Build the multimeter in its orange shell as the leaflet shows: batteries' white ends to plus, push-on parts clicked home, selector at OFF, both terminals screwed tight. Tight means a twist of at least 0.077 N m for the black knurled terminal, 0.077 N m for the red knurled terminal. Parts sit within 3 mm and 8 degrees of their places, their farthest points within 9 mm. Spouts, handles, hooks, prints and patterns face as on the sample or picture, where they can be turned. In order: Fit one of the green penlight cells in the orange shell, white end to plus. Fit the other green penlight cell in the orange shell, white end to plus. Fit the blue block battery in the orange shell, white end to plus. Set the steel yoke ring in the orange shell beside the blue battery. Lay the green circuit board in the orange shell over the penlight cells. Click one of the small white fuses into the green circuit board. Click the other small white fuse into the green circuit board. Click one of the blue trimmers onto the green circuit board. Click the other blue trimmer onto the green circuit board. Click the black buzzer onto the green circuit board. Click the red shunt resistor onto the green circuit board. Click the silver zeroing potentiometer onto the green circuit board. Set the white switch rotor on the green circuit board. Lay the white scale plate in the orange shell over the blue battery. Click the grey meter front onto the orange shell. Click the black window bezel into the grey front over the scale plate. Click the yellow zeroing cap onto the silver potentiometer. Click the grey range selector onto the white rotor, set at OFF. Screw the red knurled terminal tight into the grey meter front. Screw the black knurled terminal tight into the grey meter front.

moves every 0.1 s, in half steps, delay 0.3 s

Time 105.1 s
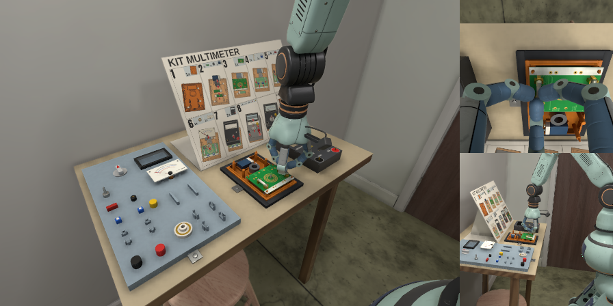C534 R533594374500600500401500488005t500489632i509505633m491505633e541454335

Rt500503498i496498497m504498497
Ri495498497
Rm505497497
hold
Ri496498497
hold
R500504500
R500508500
R501512502
R500514500
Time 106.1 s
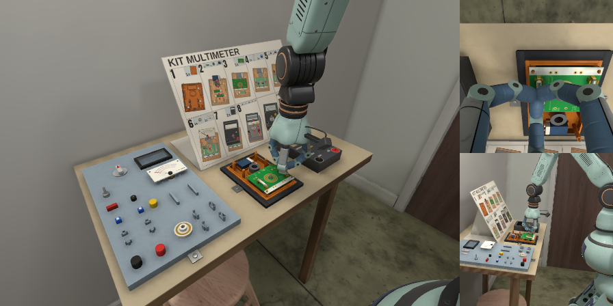C534 R533594374500600500401500488000t500492633i507503634m493504634e541454335

R500516500
R502520499m504498498
R502522499
R500524500
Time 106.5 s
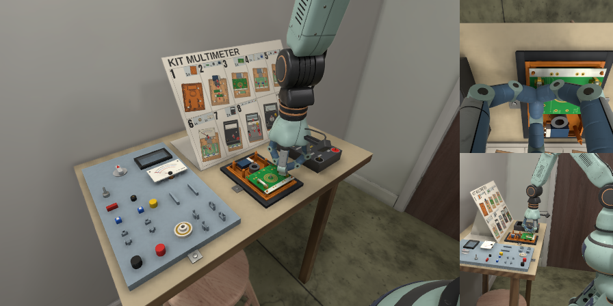C534 R533595374500600500401500488000t500493632i507503633m493503633e541455336

R500522500
hold
R502512499
R502500499
